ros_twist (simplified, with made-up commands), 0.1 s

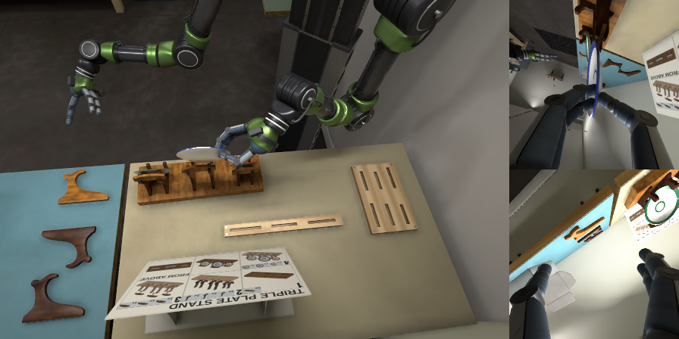R 531 -584 965, 75 60 -27, -43 76 48, 126, tips 0 -73 146, 12 72 147, -12 71 146. L 467 -21 1146, 51 -70 -50, 70 67 -23, 0, tips 0 12 142, 12 -1 145, -12 -3 145. Base. Camera 753 223 1759, -41 -21 -89, -52 86 4

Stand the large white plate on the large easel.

right_twist: {linear: {x: 0.000, y: 0.000, z: 0.000}, angular: {x: 0.00, y: 0.00, z: 0.00}}
right_gripper: {position: 0.126}
right_thumb: {thumb_x: 0.000, thumb_y: 0.000, thumb_z: 0.000}
right_index: {index_x: 0.000, index_y: 0.000, index_z: 0.000}
right_middle: {middle_x: 0.000, middle_y: 0.000, middle_z: 0.000}
left_twist: {linear: {x: -0.049, y: -0.084, z: -0.234}, angular: {x: -0.03, y: -0.06, z: 0.14}}
left_gripper: {position: 0.000}
left_thumb: {thumb_x: 0.000, thumb_y: 0.000, thumb_z: 0.000}
left_index: {index_x: 0.000, index_y: 0.000, index_z: 0.000}
left_middle: {middle_x: 0.000, middle_y: 0.000, middle_z: 0.000}
cmd_vel: {linear: {x: 0.000, y: 0.000}, angular: {z: 0.00}}
